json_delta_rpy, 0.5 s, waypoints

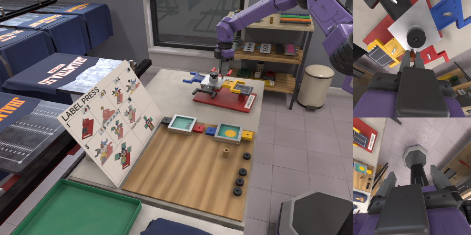R 358 11 389, 0 0 -100, 0 -100 0, 94. L 573 373 126, 0 0 -100, 100 -3 0, 15. Base. Camera -416 963 693, 76 -27 -59, -35 -93 -4

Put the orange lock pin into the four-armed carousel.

{"right": {"position": {"x": 0.2, "y": 0.2, "z": -0.2}}, "left": {"position": {"x": 0.0, "y": 0.0, "z": -12.0}, "grip": 0.00}, "base": {"forward": -0.2, "left": 0.0, "turn_left": 0.0}}
